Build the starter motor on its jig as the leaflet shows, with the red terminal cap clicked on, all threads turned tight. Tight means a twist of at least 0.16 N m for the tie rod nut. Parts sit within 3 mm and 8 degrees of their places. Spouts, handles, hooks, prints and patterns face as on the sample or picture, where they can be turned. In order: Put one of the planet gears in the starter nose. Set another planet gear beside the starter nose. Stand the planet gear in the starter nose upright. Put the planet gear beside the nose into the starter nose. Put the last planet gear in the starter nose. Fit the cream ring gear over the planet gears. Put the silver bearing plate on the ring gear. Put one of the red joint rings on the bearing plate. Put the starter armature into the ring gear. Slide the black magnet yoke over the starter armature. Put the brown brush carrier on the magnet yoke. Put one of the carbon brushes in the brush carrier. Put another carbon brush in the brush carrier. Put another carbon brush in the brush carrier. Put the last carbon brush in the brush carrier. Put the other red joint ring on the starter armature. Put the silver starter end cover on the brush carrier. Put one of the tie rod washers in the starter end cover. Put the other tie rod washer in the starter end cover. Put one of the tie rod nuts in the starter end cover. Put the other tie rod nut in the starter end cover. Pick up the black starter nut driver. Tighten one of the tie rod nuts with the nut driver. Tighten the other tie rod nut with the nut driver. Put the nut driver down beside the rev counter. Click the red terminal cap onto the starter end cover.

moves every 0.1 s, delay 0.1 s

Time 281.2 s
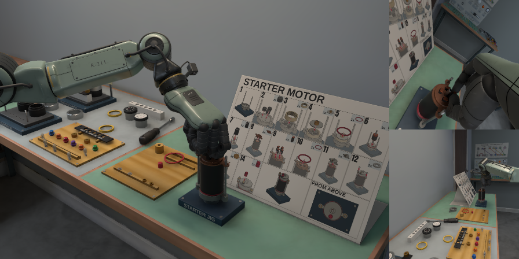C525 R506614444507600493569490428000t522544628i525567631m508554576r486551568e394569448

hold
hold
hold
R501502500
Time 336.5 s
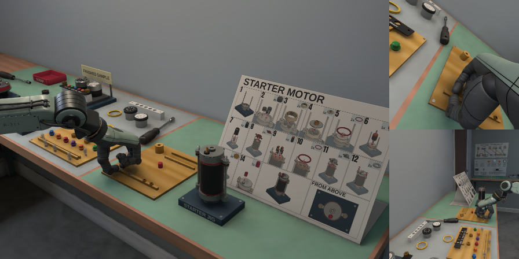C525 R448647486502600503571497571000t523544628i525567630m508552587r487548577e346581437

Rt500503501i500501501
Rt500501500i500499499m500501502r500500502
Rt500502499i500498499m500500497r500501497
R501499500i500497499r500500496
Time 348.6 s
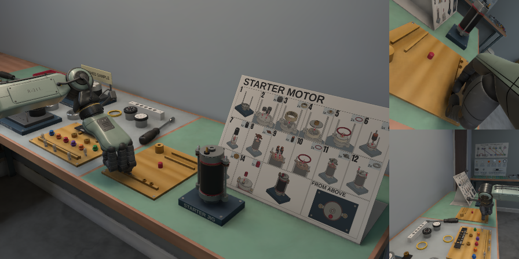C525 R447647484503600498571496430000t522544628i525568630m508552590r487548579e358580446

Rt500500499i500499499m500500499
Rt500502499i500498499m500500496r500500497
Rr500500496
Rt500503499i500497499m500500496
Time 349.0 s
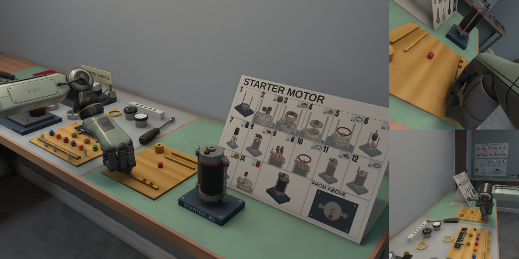C525 R447647484503600498571496430000t522543628i525567630m508552587r487548578e358580446

Rm500500496r500500497
Rm500500496r500500497
hold
Rm500500497r500501497
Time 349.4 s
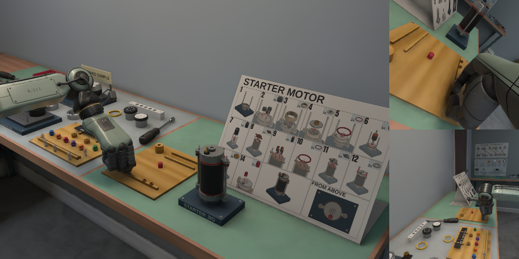C525 R447647484503600498571496430000t522543628i525567630m508552582r487548573e358580446

hold
Rm500501498
Rr500501499
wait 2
R499499500
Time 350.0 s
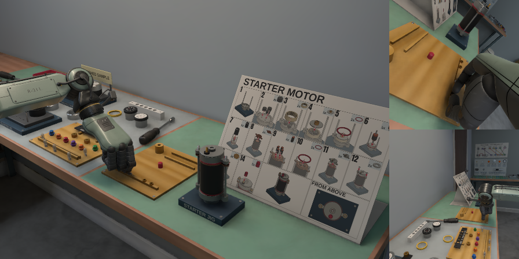C525 R447647484503600498571496430000t522543628i525567630m508553579r487550571e358580446

R499497500
R500496500
R501496500i500498499
Rt500502499m500500501r500500501
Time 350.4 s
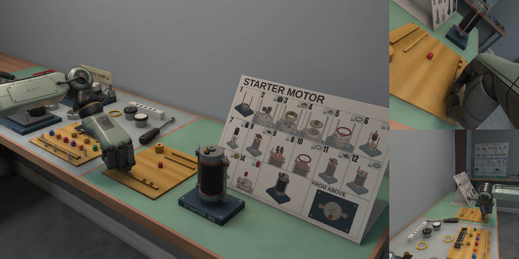C525 R447646484503600497571496430000t522543628i525567630m508553579r487550570e358580446

R500499500m500500502r500500502
hold
hold
R501492500500499500500
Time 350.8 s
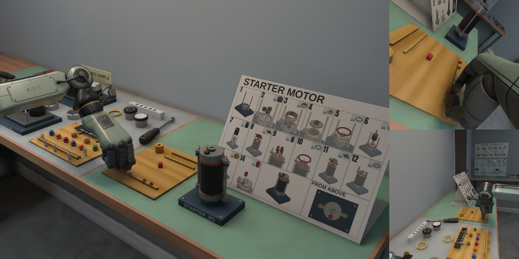C525 R447645484503600497571496430000t522543628i525567630m508553581r487550572e358580446

R504483498500497500500
R510478494500492500500
R517476491500486500500
R521477489500483500500
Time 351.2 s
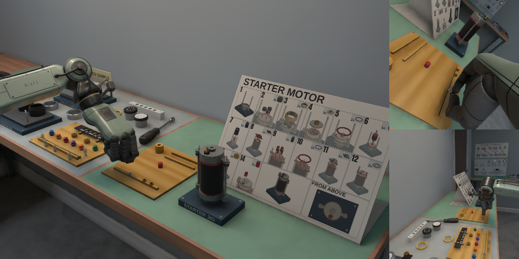C525 R450638483503600498577497437000t522543628i525567631m508553581r487550572e357580445

R522479489500482500500
R522480488500482500500
R522481488500482499500
R522483488500482499500t501503499i501497498
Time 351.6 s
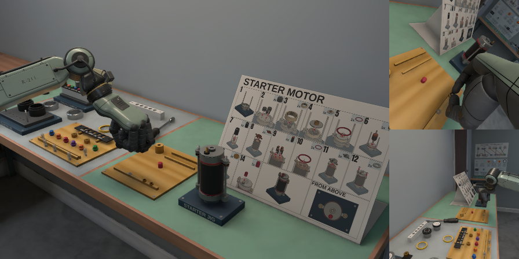C525 R460628478502600499592497460000t522543628i525567630m508553581r487550572e356580442

R522484488500482499500m500500499r500500499
R523484488500482499500
R522485488500481500500i500497499m500500498r500500498
R522486487500481500500
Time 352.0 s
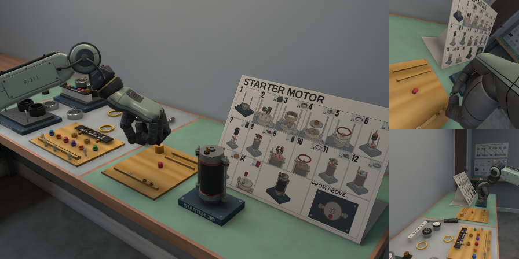C525 R470621473503600500599497487000t522543628i525566630m508553580r487550571e358580442

R522487487500482499500
R522489486500482499500
R522489486500482500500
R522490486500482500500
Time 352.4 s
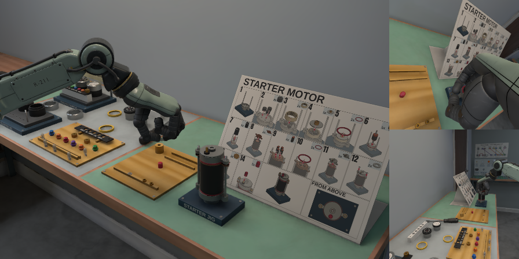C525 R481615466503600501598497519000t523543628i525566631m508553579r487550570e368579441

R522491487500482500500
R522492487500482500500
R522493486500481500500
R521494485500481500500
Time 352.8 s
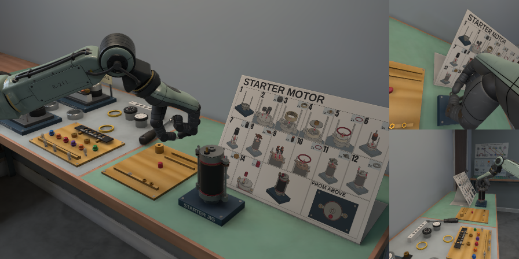C525 R491612460503600502589497546000t523543628i525566631m508553579r487550570e381575439

R521495485500482499500
R521497487500483500500
R519498488500485500500
R514501491500489500500
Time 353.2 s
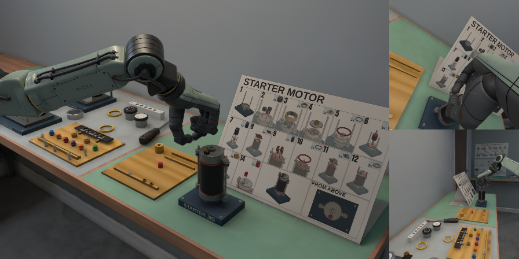C525 R499610455502600502575497566000t523543628i525566631m508553579r487550570e392571435

R507505495500493500500
R503504498
R500501499
Rt500502500
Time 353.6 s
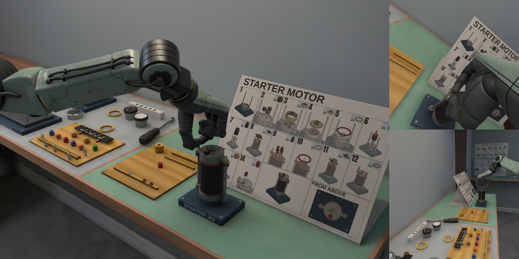C525 R502612453502600503569497572000t523543628i525566631m508553579r487550570e399567433

Rm500500502r500500501
Rr500500502
R500501500m500500502
R500502501
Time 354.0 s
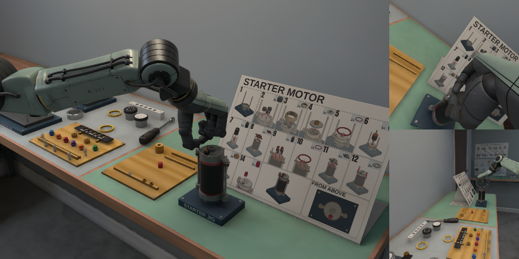C525 R502612453502600502569497572000t522543629i525566631m508553581r487550572e398568433

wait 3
R500500499
hold
hold
R500500500
hold
hold
R500501500
R500502500
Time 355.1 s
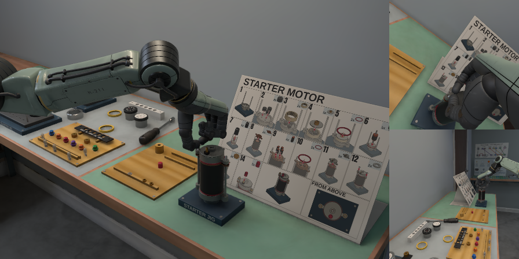C525 R502612453502600502569497572000t522543629i525566631m508553581r487550572e398568433

R500503500
hold
R499501500
hold
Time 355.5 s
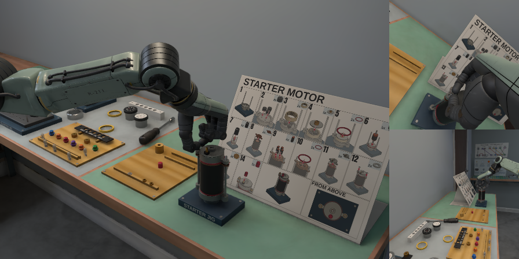C525 R502613453502600502569497572000t522543629i525566631m508553581r487550572e398568433

hold
R500502500
R500503500
R500503500
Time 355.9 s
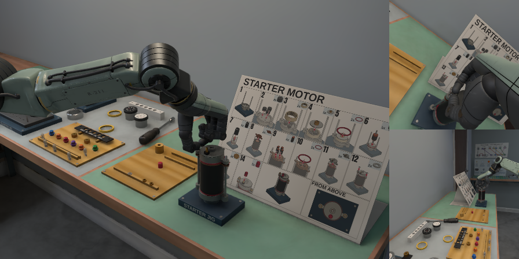C525 R502614453502600502569497572000t522543629i525566631m508553581r487550572e398568433

R500503500
hold
hold
hold
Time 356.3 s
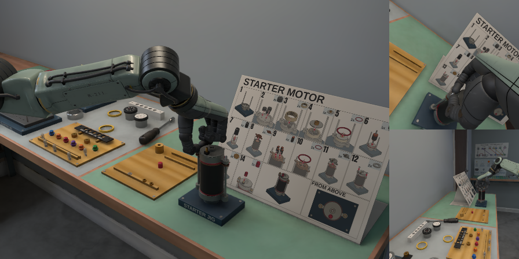C525 R502615453502600502569497572000t522543629i525566631m508553581r487550572e398568433

Rt500501499i500499500
Rt501500500i500499500
Rt500499500i500501500
hold
Rt500498500i500502500
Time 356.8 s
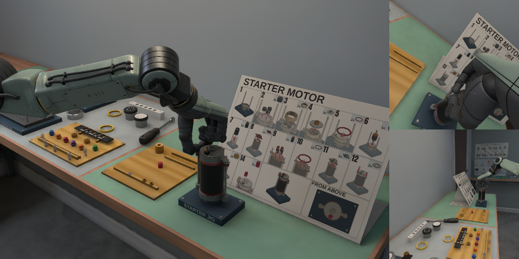C525 R502615453502600502569497572000t523543629i525566631m508553581r487550572e398568433

Rt500497500i500504500m500500501r500500501
Rt500497500i499505500m500500503r500499504
Ri499504500m500499506r500499505
Rm500500506r500499505
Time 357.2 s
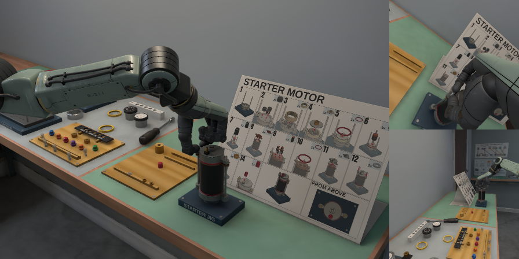C525 R502615453502600502569497572003t523540629i524570631m508553583r487550574e398568433

Rm500499504
Rt500501500m500500502r500499502
hold
Rm500501501r500500501
hold
